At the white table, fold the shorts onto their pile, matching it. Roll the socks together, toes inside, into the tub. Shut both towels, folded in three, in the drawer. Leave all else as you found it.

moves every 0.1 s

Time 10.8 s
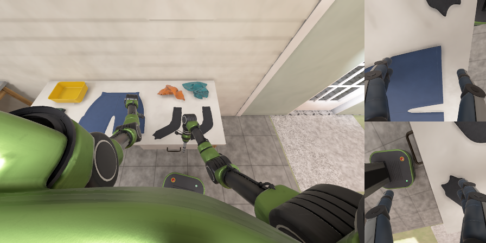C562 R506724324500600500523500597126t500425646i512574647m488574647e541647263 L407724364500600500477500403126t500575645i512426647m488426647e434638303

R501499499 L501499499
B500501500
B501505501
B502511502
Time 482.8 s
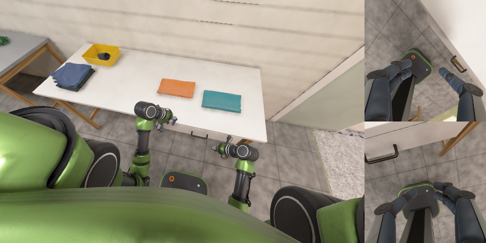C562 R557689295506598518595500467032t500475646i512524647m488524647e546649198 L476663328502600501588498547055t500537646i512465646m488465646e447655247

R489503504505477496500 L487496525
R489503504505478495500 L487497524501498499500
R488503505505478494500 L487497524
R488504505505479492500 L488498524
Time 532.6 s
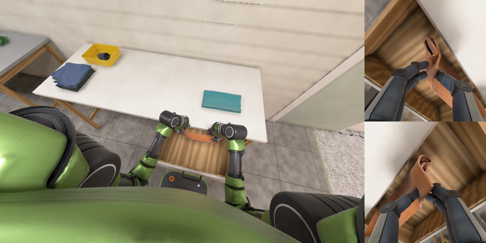C562 R550683317499600501555502417002t500485645i512504647m488504647e555654219 L499683328501600501585498553001t500516644i512499646m488498646e444655246

hold
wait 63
R500501503 L500501503
R501504506 L501503506500500499500
R502508511 L502507511
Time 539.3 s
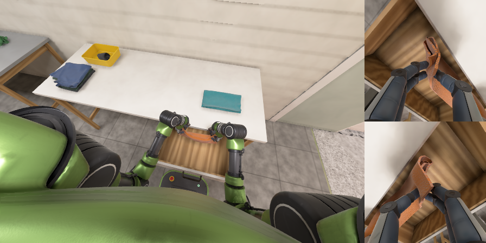C562 R550684318499600501555502417002t500485645i512504647m488504647e555655220 L499684330502600501585498553001t500516644i512498646m488498646e444655247

R503512513 L502511513
R502516512501500500500 L502515512
R501518507 L501518507501501500500
R499519498502500500500 L499519498501501499500
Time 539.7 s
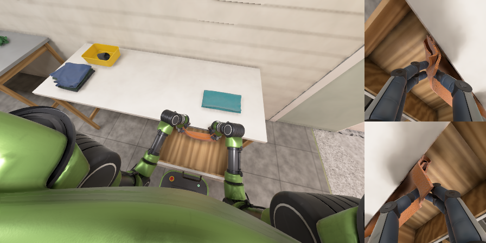C562 R550690321499600502555502417002t500485645i512504647m488504647e555655222 L500689333502600501585498552001t500516644i512498646m488498646e446655249

R498517490502500501500 L497518490502501498500
R496515484502500501500 L496515484
R496513481502500501500 L496513482502500498500
R496513481502500501500 L496513481
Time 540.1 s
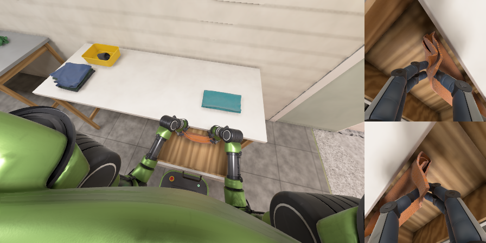C562 R549695317498600504555505417002t500485645i512504647m488504647e554654216 L499695329504600503585495552001t500516644i512498646m488498646e443654244

R496513481502500501500 L496513481501500498500
R496514481502500501500 L495514481
R496514481502500501500 L495514481501500498500
R496515481502500501500 L495515482
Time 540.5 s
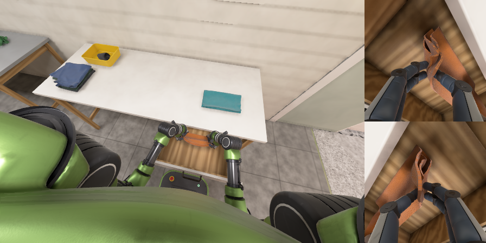C562 R548700311496600506555507417002t500485645i512504647m488504647e554653208 L497700323506600503585493552001t500516644i512498646m488498646e439653237

R496515482502500501500 L496515482502500498500
R497516482502500501500 L496515482502500498500
R497516483502500501500 L496515483
R497515483502500502500 L496516483501500498500
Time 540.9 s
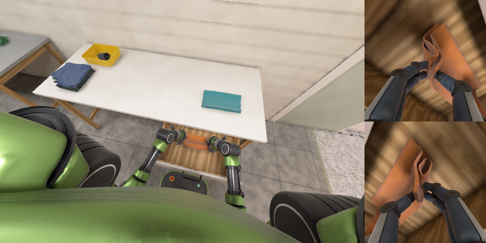C562 R547705306495600508555509417002t500485645i512504647m488504647e553651201 L496704318508600505585490552001t500516644i512498646m488498646e435651230

R496515483 L496516483501500498500
R497516483502500501500 L496517483501500497500
R496517483502500501500 L496517483
R497517484503500501500 L496517484502500498500
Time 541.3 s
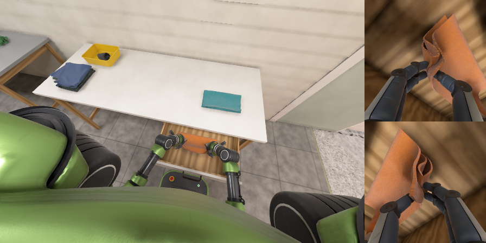C561 R546711300494599510555512417002t500485645i512504647m488504647e553649195 L495711312511599506585488552001t500516644i512498646m488498646e432649225

R497517484502500502500 L496517484502500498500
R497517485502500502500 L496517485502500498500
R497518485502500502500 L496517485501500497500
R497518485503500501500 L497517486501500497500
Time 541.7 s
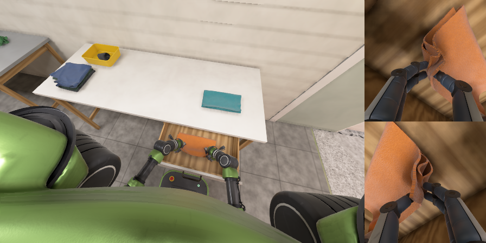C561 R545717295492599513555515418002t500485645i512504647m488504647e552647190 L494716307513599508584484552001t500516644i512498646m488498646e429647221

R497518486503500501500 L497518486501500497500
R497515488502500501500 L497515488502500498500
R498512491 L497512490
R499507494501500501500 L498507494
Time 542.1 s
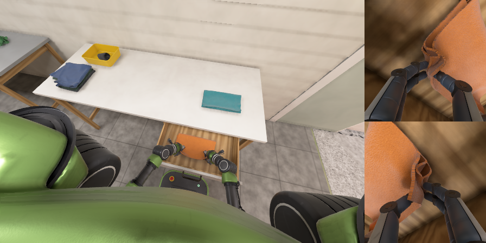C561 R544722292491598515555518418002t500485645i512504647m488504647e552645187 L493721303515598510584482551001t500516644i512498646m488498646e427646219

hold
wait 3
L500500500
R500500500
R499501501 L500501501
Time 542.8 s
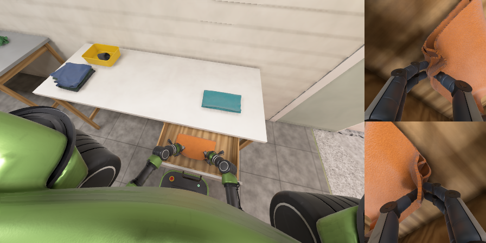C561 R544722291490598515554518418002t500485645i512504647m488504647e551645186 L493722303516598510584482551001t500516644i512498646m488498646e426645218

hold
hold
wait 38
R500502500t500515494i500489495m500491495 L500502500t500488495i500510495m500508495
R500504500t500503498i500504499m500505499 L500504500t500499499i500494499m500493499
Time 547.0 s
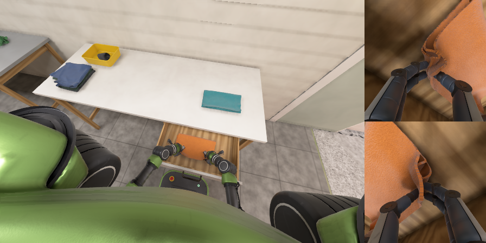C561 R543723291490598515554518418002t500484645i512503647m488504646e552645187 L493722303516598510584482551001t500516644i512498646m488498646e426646218

R501506499t500487500i500523500m500520500 L499506499t500513501i500480500m500480501
R502505498t500480501i500529500m500525501 L497505498t500519501i500475500m500475501
R502504497t500479501i500527500m500525501 L496504497t500520502i500474500m500474501
R502502496t500489500i500515499 L496502497t500510501i500481500m500482500
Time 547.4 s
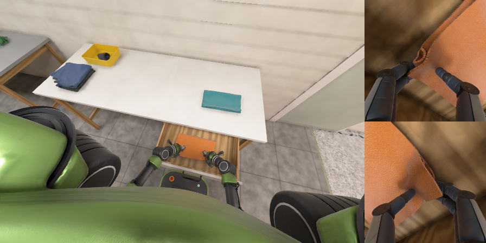C561 R544724291490598515555518418042t500468646i512529647m488526647e551645187 L492724303516598510584482551039t500532645i512476647m488476647e427645218

R502501496 L496501497i500490500m500490500
R503500496i500501500 L496500498
R503499496 L496500498t500499500m500499500
R503500496 L496500497
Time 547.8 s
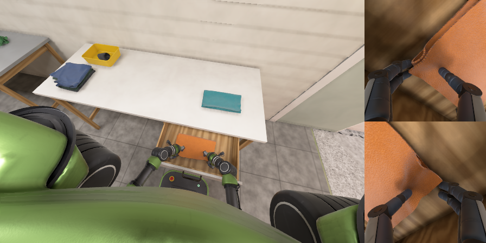C561 R545725290490598516554519418052t500465645i512534647m488534647e550645186 L491724302516598510584482551052t500536646i512466646m488466647e427645217

R503500496 L496500497
R503500496 L496499497
R502500496 L496499498
R502499496 L496499498
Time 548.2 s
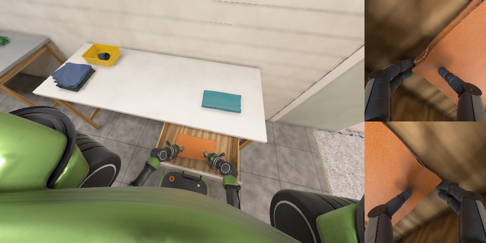C561 R546725288490598516555518418052t500465645i512534647m488534647e549644185 L489724301516598510584482551052t500535646i512466646m488466647e427644215

R502500496 L496500498
R503500496 L496500498
R503500496 L496500497
R503500496 L496500497
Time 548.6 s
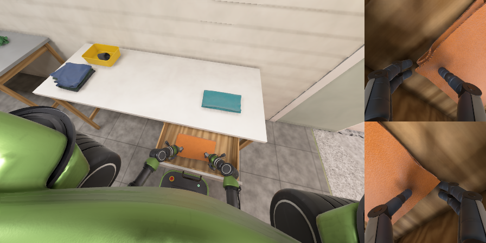C561 R546725287490598516554519418052t500464645i512534647m488534647e547644184 L488724300516598510584482551052t500535646i512466646m488466647e427644214

hold
hold
hold
hold
R501491499t500498501i500502500m500502500 L499491500t500502500i500498500m500498500
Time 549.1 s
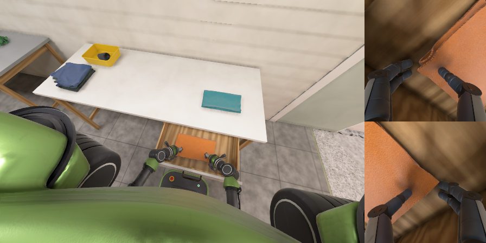C561 R547724286490598516554518418052t500464645i512534647m488534647e547643184 L487724300516598510584482551052t500535646i512466646m488466647e428643213

R502481498 L498481500
R504466499499500499500t500499500 L498466501499500501500
R506455501497500498500 L501455503499500502500
R509448506496501498500 L505449506498500503500
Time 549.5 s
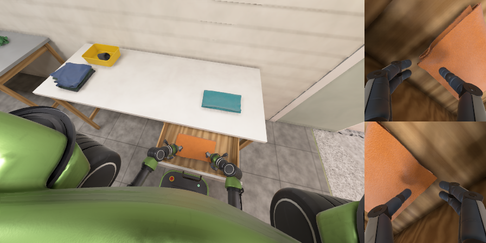C561 R548717286490598515555518418055t500463646i512536647m488535647e545642182 L487717300515598509584482551055t500537646i512465646m488465647e427642211

R512447510496501498500 L509448509497500504500
R515448515496501498500 L512449513497500504500
R517450518496501497500 L515450517497499504500
R519452522496501498500 L518452521498500503500
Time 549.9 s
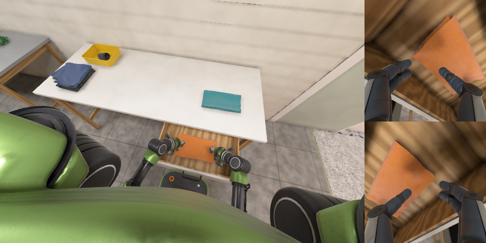C561 R553698290493599510554512417055t500463645i512536647m488535647e545644186 L490698304511599506585488552055t500537646i512465646m488464647e427645217

R521456526 L521455525
R522460531 L525460528499500501500
R523463534499501500500 L527464531
R524467537 L530468534
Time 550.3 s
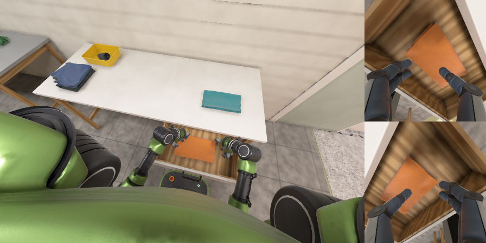C561 R559685298494600508554510416055t500463645i512536647m488535647e546650201 L497685311509599505585490552055t500537646i512465646m488464647e433651230

R525471540 L531471537
R526476542500501500500 L532475539
R527480543 L533480540
R528486544501501500500 L533486541501500499500
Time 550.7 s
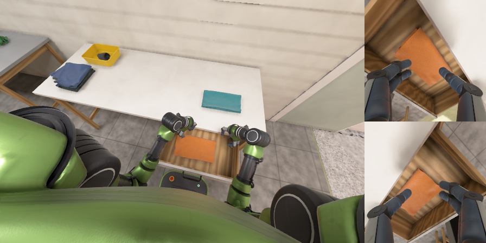C562 R568675313494600508552510415055t500463645i512536647m488535647e552654219 L509675325509600505585490552055t500537646i512465646m488464647e444655248

R528491544502501500500 L533491542
R529495544503502501500 L533495543502499498500
R529496544 L533496543502499497500
R529497544503502501500 L533497544502499497500
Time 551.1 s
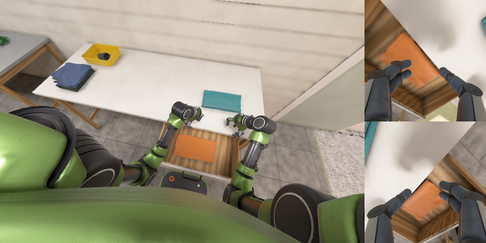C562 R577673326494599510551512415055t500463645i512536647m488535647e558654235 L518673338510599506584489553055t500537646i512465646m488464647e454654262

R529497544503501501500 L532497544502499497500
R528498545503502501500 L531498545502499497500
R528498546504502501500 L530498545503499497500
R527500547504502501500 L529500546503499496500
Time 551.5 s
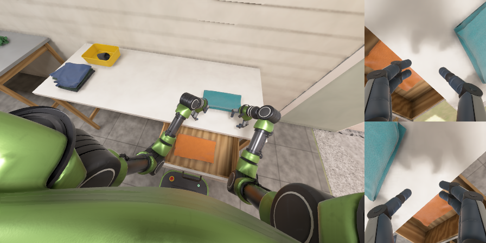C562 R588672343492599513549515414055t500463645i512536647m488535647e565652249 L531673355513599508583485553055t500537646i512465646m488464647e463651275

R526503547504501501500 L528502546
R524507547503501502500 L526507546502499496500
R522510546503501501500 L524510545502499497500
R518511540503501501500 L518512538503499497500
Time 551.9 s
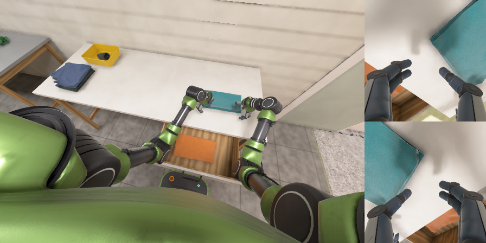C562 R596675359490598516548519414055t500463645i512536647m488535647e572647261 L540675370516598510582481554055t500537646i512465646m488464647e470646286

R513510531503501500500 L513511529
R507507517 L506507516
R502502507
R500500501501500500500
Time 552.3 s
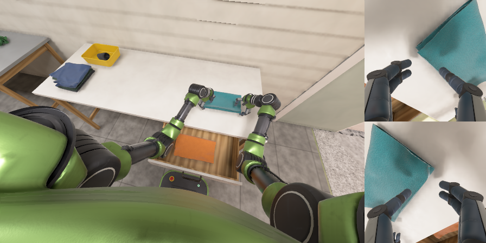C562 R600678367490598518547521414055t500463645i512536647m488535647e575644266 L544678378518598512582479554055t500537646i512465646m488464647e472643291

hold
hold
hold
hold
hold
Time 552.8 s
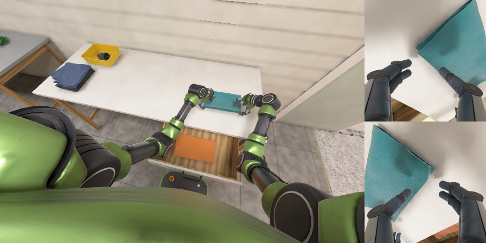C562 R600678368490598519547521414055t500463645i512536647m488535647e575644267 L544678378518598512581479554055t500537646i512465646m488464647e472643291

R498498499 L498499499500500499500
hold
L498499499
hold
R499499499
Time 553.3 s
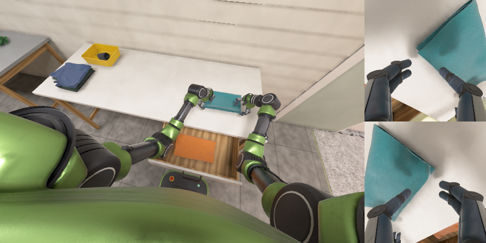C562 R600677368490598519547521414055t500463645i512536647m488535647e575644267 L543678378519598512581478554055t500537646i512465646m488464647e472643291

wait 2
R499502500 L500502500
R500505501 L501505501500500501500
R500509503 L502509503
R501512505499500499500 L502512504499500502500
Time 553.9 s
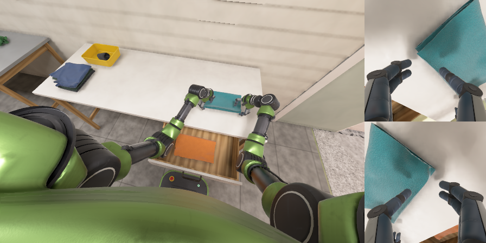C562 R600680368490598518547521414055t500463645i512536647m488535647e575644267 L544680379518598512581479554055t500537646i512465646m488464647e473643291

R501515505 L502515505
R501516505498500499500 L502516505
R500517504499501499500 L502516504500500501500
R500516504 L501516503
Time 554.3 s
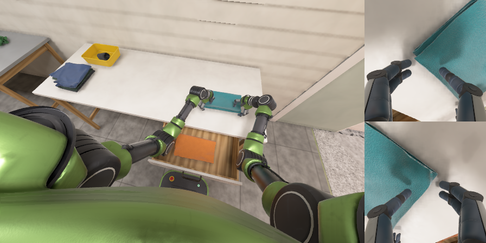C562 R600685370491598517547519414055t500463645i512536647m488535647e575643268 L545685381516598511582481554055t500537646i512465646m488464647e474641293

R499514502 L500514502
R500510501 L499511501
R499505500 L499506500
hold
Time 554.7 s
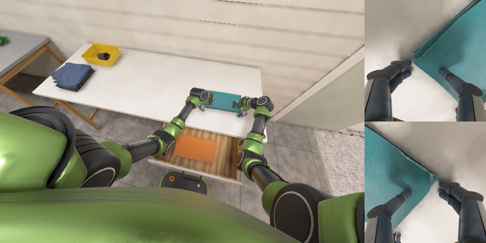C562 R600689371491598517547519414055t500463645i512536647m488535647e575643269 L545689381516598511582481554055t500537646i512465646m488464647e474641293

hold
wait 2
R499501500 L499500500
R499502500 L499501500
R499503500
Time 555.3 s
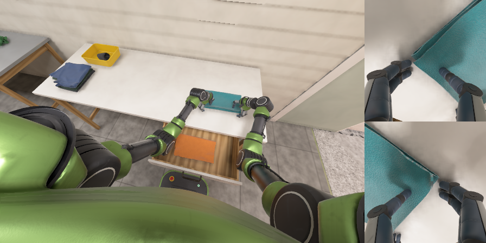C562 R600689371491598517547519414055t500463645i512536647m488536647e575643269 L545689381516598511582481554055t500537646i512465646m488464647e474641293

R499503500 L500501499
L500502500
R499502500m500501500 Lm500499500
hold
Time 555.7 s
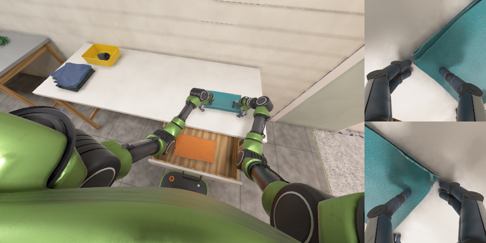C562 R601689372491598517547519414055t500463645i512536647m488536647e576642270 L545689382516598511582481554055t500537646i512464646m488464646e475641294

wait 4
R499502500t500505500i500495500m500495500 L500502500500500500500t500495499i500505500m500505500
R498503501
R498502502t500505500 L502502501t500495500
R497502502t500505500i500495500m500495500 L502501501t500495500i500505500m500504500
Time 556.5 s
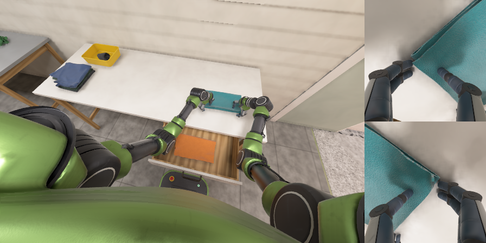C562 R600690372491598517547519414048t500467645i512533646m488532646e576642270 L545690382515598510582482554048t500533645i512468646m488468646e475641295

R497502502t500505500i500495500m500495500 L502501501m500504500
R497502502t500505500 L502501501t500495500i500504500m500504500
R497502502t500505500i500496500m500496500 L502501501t500495500i500504500m500504500
R497501502t500505500i500496500m500496500 L502501501t500495500i500504500m500504500
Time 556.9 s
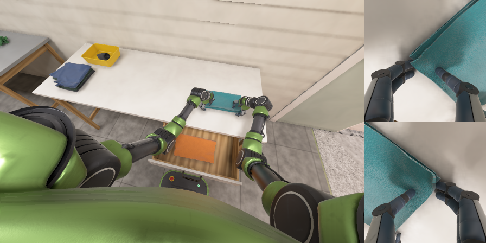C562 R600690373491598517547519414040t500471646i512529646m488528646e575642270 L546690382515598510582481554040t500529645i512472646m488471646e475640295

R498502502t500505500i500496501m500496501 L502502501t500495500i500504500m500504500
R498502502t500505500i500496501m500496501 L502501501t500495500i500504500m500504500
R498502502t500506500i500496501m500496501 L502502501t500495500i500504501m500504501
R497502502t500506500i500495500m500495500 L502502501t500495500i500504501m500504501
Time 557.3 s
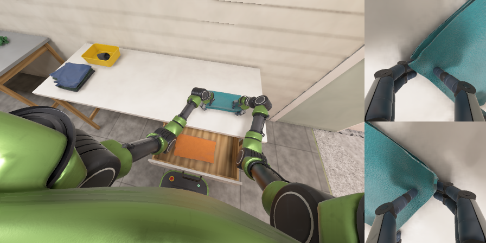C562 R599690374491598517547519414030t500476646i512524647m488523647e575642271 L547690383516598511582481554031t500524646i512477646m488476646e476639296

R497503502t500506500i500495500m500494500 L502502501t500495500i500504501m500504501
R498502502t500506500i500495500m500494500 L502502501t500494500i500505500m500505500
R498502502t500507500i500495500m500495500 L502502501t500494500i500506500m500505500
R498503502t500507499i500495500m500494500 L502502501t500494500i500506500m500506500
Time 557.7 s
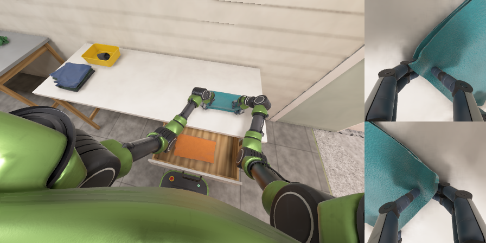C562 R599690375491598517547520414019t500482646i512519647m488517647e575641272 L548690384516598511582481554021t500520646i512481647m488481647e477639296

R498503501t500505499i500494500m500494500 L501502500t500494500i500506500m500505500
Rt500501499i500494500m500494500 Lt500494500i500506500m500505500
Ri500494500m500494500 Lt500499499i500507499m500506499
Ri500494499m500493499 Li500507499m500505500
